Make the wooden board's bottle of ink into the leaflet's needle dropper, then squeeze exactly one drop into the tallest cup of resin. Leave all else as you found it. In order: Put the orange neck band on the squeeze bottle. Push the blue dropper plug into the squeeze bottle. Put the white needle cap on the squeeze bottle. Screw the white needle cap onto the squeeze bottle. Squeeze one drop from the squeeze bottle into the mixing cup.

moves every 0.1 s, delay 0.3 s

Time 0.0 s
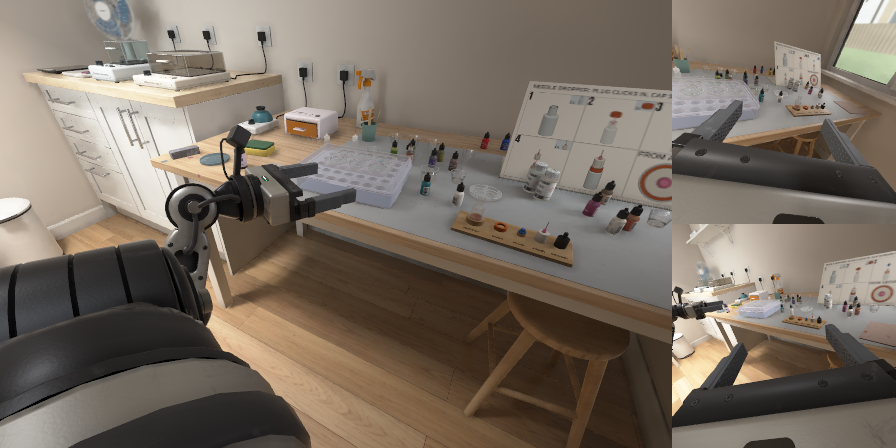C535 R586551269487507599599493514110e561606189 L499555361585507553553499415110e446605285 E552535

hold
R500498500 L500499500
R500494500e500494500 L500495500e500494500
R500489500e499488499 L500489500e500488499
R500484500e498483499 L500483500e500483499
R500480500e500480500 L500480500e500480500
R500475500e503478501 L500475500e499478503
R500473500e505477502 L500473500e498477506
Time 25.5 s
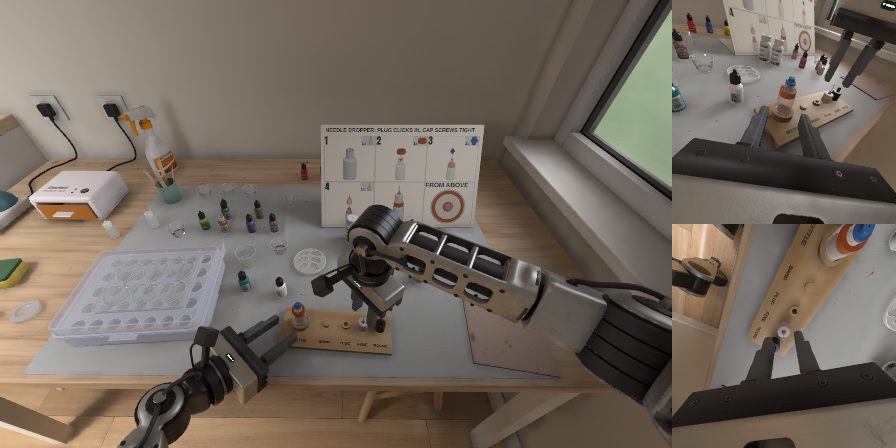C543 R514628323500600500437500578029e573569281 L478632319565526572574500433042e440597210 E514543

R500513500 L509501509
R500507500 L508501509
L508501509
hold
hold
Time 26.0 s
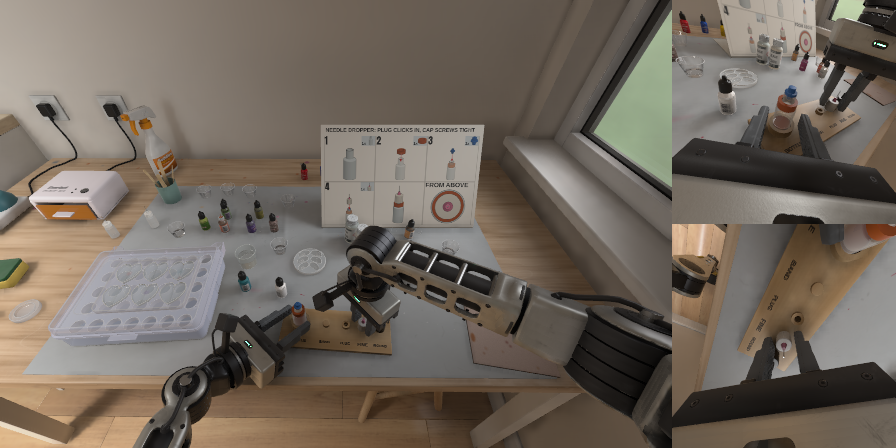C543 R514637323500600500437500577029e571572279 L483633325565526572574500433042e442600216 E514543

L500500500
R500500500500500500497 L500500500500501500497
hold
R500500500500500500497 L500500500500500500497
R500500500500500500497
R500500500500500500497 L500500500500500500497
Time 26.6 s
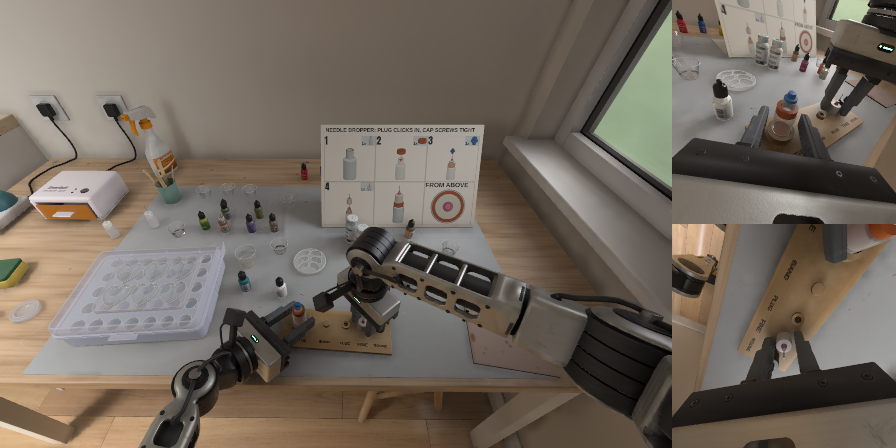C543 R514638323500600500437500577027e571573279 L485633327565526571574500433039e443601218 E514543

R500500500500500500497
R500500500500500500497 L499500500500500500497
R500500500500500500497
L500500500500500500497
hold
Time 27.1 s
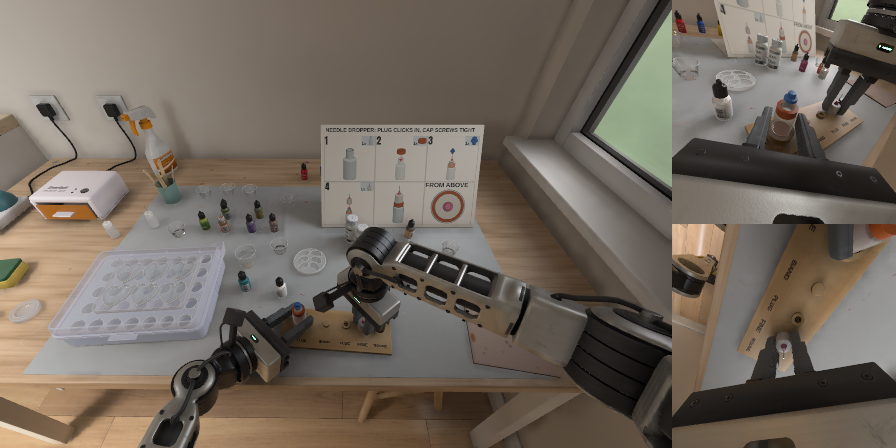C543 R514638323500600500437500577020e571573279 L485633327565526571574500432033e443601218 E514543

L500500500500500500497
hold
L500500500500500500497
hold
hold
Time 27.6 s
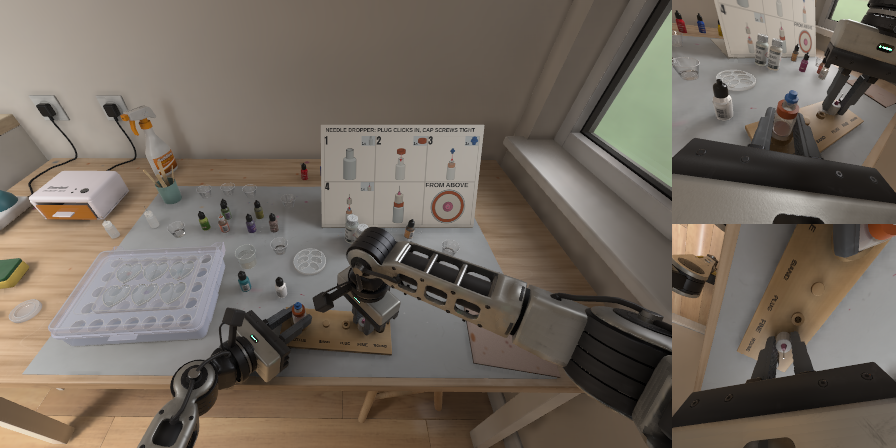C543 R514638323500600500437500577020e571573279 L485633327565526571574500433025e442601218 E514543

hold
R500492500
R500483500
R498476501
R494473500
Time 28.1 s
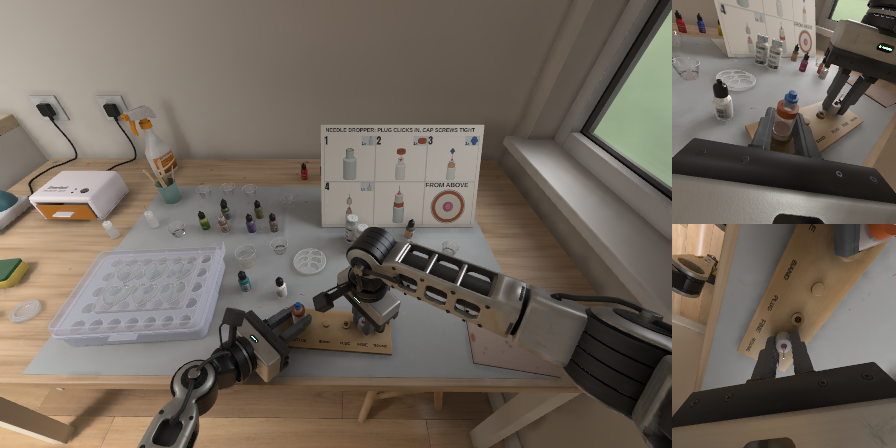C543 R514638323500600500437500577020e571573279 L485633327565526571574500433025e442601218 E514543

R489467501
R483464501
R471473502e476491510
R460485503
R455495503
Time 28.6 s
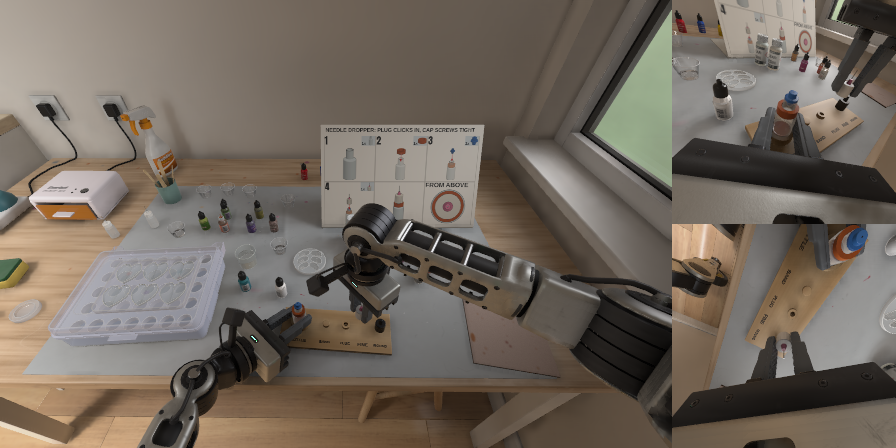C543 R511622323500600500437500577020e570566283 L485633327565526571574500433025e442601218 E514543

R456499503
R463500503
R471500503
R482505502
R492509500
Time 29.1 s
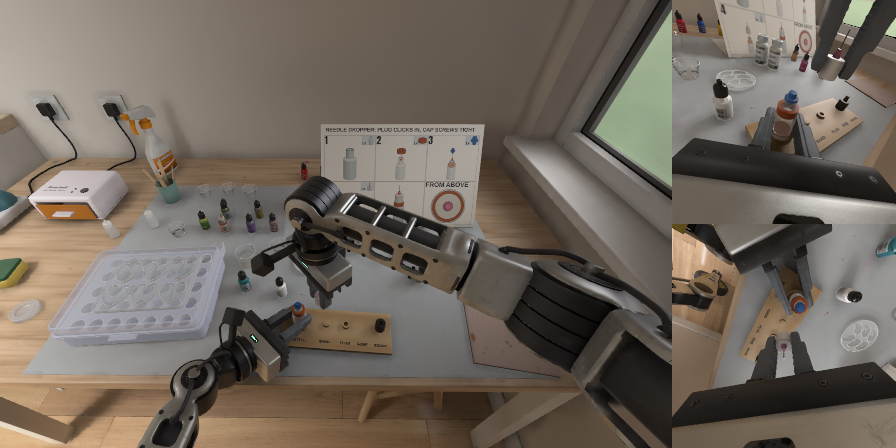C543 R491616324500600499437501577020e553563287 L485632327565526571574500433025e442601218 E514543

hold
R500502500
hold
hold
R500503501
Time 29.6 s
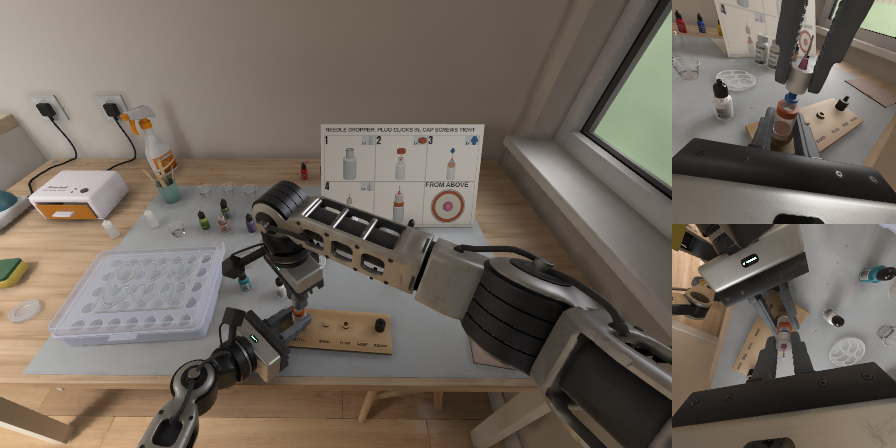C543 R483618325500600500437501577020e543561286 L485632327565526571574500433025e442601218 E514543

R499506501
R499507500
R500507499
R500507500
R500507500
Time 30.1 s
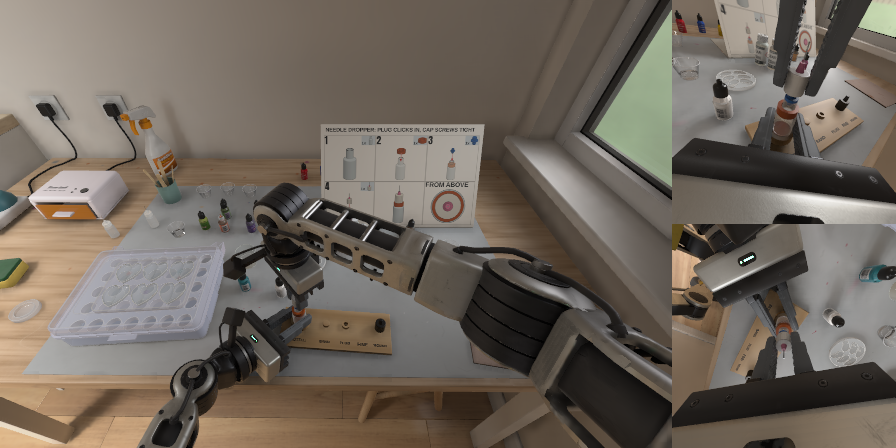C543 R482620325500600500437500577020e543562286 L485632327565526571574500433025e442601218 E514543

R500504500
hold
hold
R500502500500523500500
R500502500500546500500e498509495
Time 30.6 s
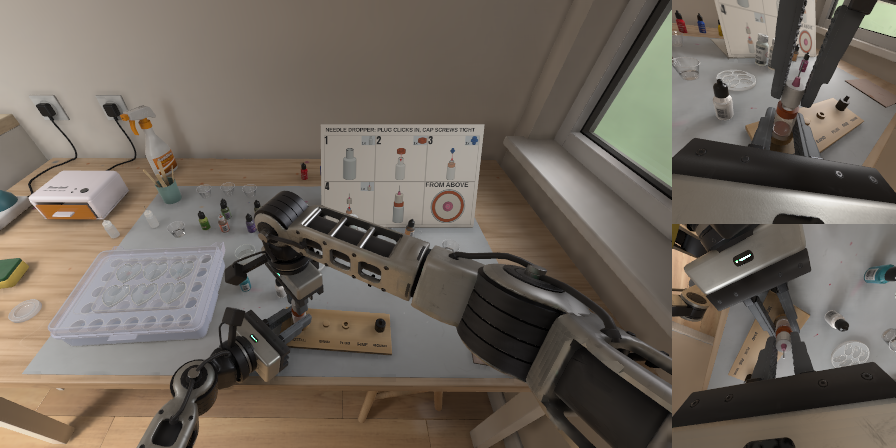C543 R482623325500600500437500577020e542563285 L484633327565526571574500433025e442601218 E514543

R500502500500555500500
R500502500500556500500
R500502501501556500500
R500502501501556500500e497510494
R500502501500555500500
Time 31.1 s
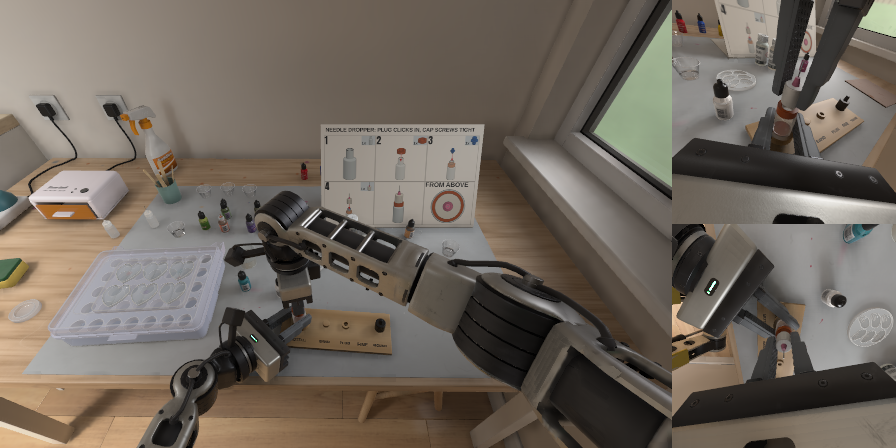C543 R483623325500600499496501600020e541566284 L484632327565526571574500433025e442601218 E514543

R500502501500555500500e500503497
R500502501501556500500
R500502501501556500500e502500500
R500502500500556500500
R500502501500556500500e501500500
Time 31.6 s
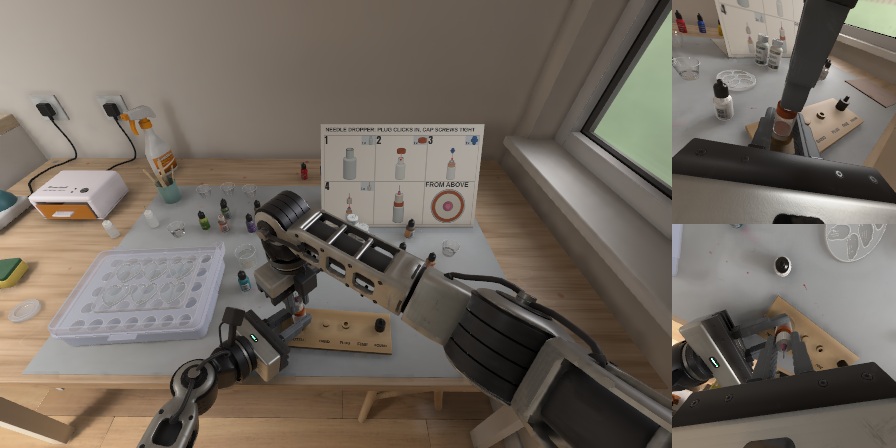C543 R483623325500600499577500563020e540568282 L484632327565526571574500433025e442601218 E514543

R500502500500556500500
R500502501501556500500e501499500
R500502500501556500500
R501502501500556500500e501499501
R500502501500556500500
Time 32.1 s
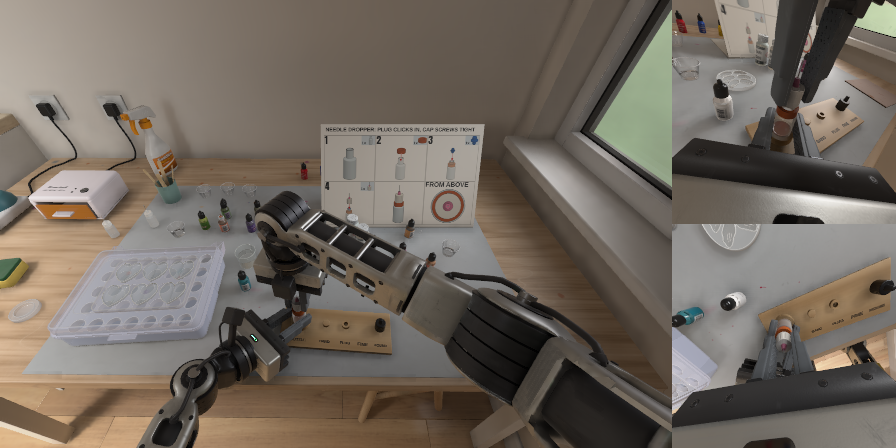C543 R482623325500600500590500456020e540569282 L484632327565526571574500433025e442601218 E514543

R500502501500552500500e500500500
R500502500500533500500
hold
hold
hold
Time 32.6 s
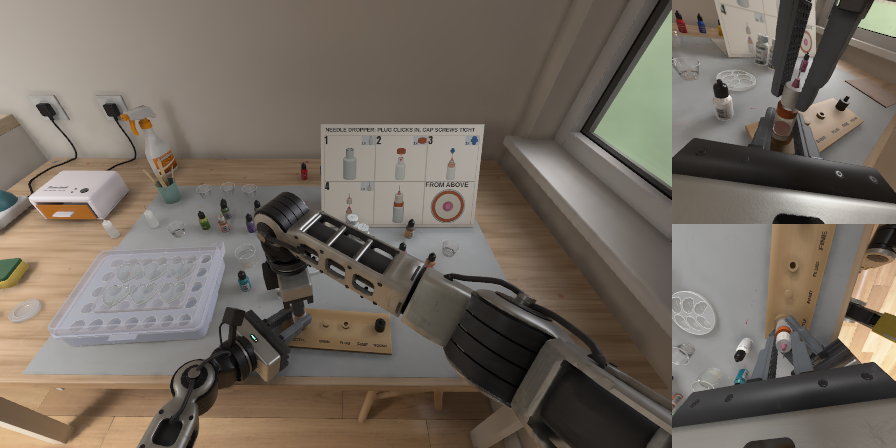C543 R482623325500600500514500401020e540568282 L484632327565526571574500433025e442601218 E514543

R501502500500500500508
hold
hold
hold
R499500500500489501500
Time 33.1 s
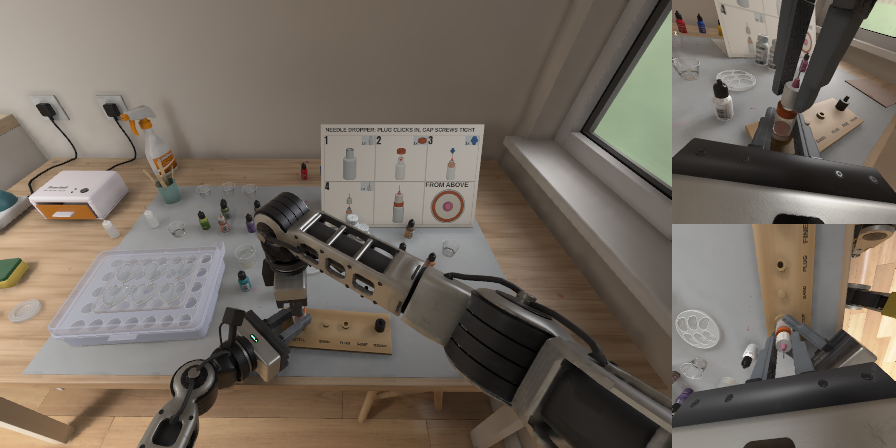C543 R483623325500600500510500400028e540569282 L485632327565526571574500432025e442601218 E514543

R499500500500468501500
R500499501501454500500
R500499501500449500500
R500500500500449500500
R500500500500449500500
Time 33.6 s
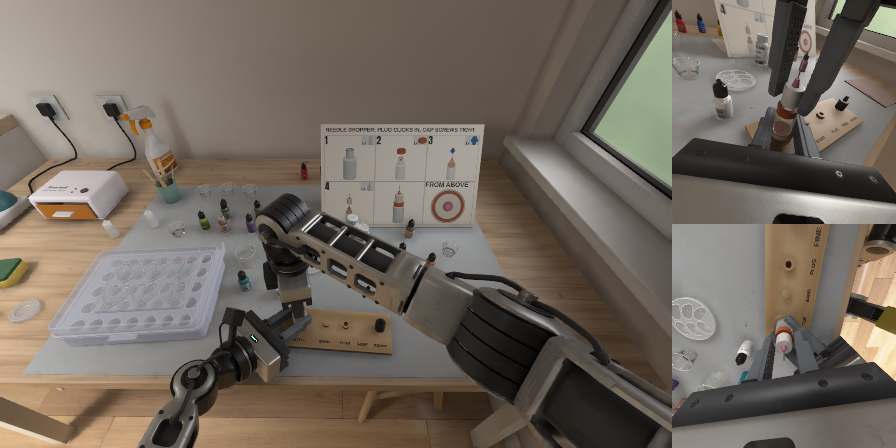C543 R482624325500600500531500405028e541568282 L485632327565526571574500432025e442601218 E514543

R501500500500449500500
R500500500500449500500
R500500500500449500500
R500500500500449500500
R500500500500449500500
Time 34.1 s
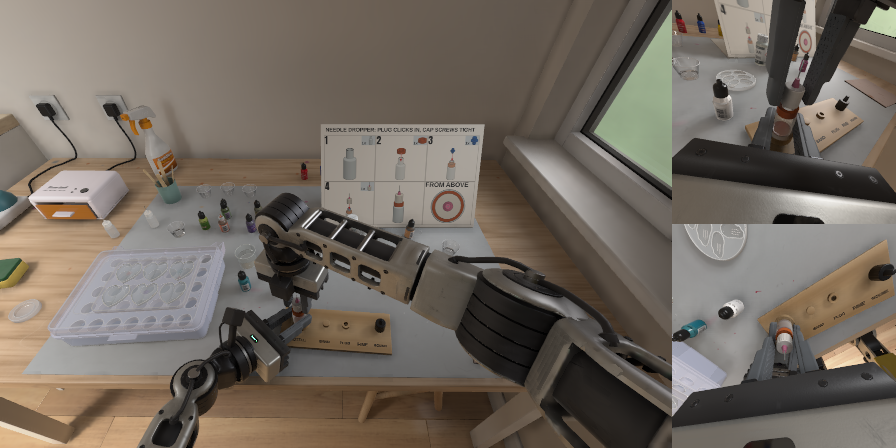C543 R483624325500600500598500480028e543563285 L485632327565526571574500433025e442601218 E514543

R500500500500449500500
R500500500500448500500
R500500500500448500500
R500500500499449500500
R500500500499449500500
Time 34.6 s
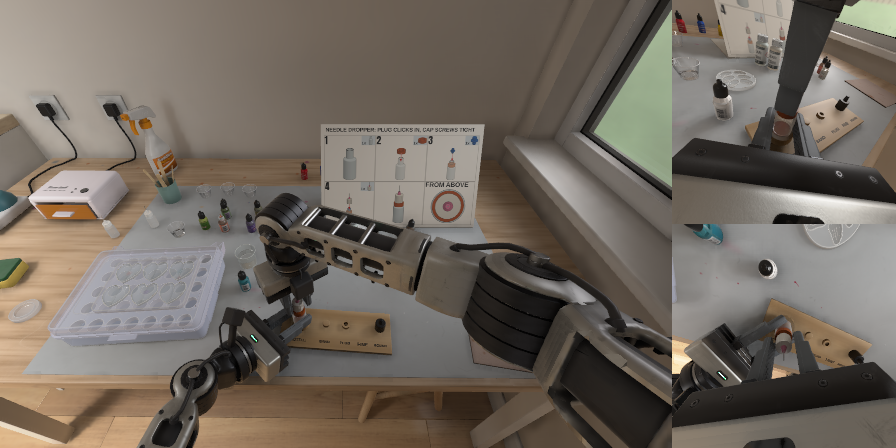C543 R483624325500600500578500562028e543560287 L485632327565526571574500433025e442601218 E514543

R500499500500449500500
R500500500500449500500
R500500500500449501500e501499501
R500500500500449501500
R500500500500449500500
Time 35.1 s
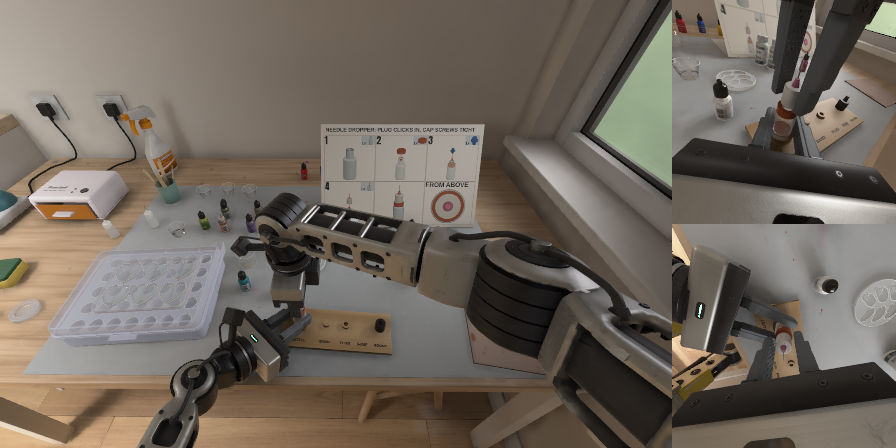C543 R483624325500600500493500600028e543557288 L485632327565526571574500433025e442601218 E514543

R500500500500449499500
R500500500500449500500
R500500500500448500500
R500500500500460500500
R500500500500481500500
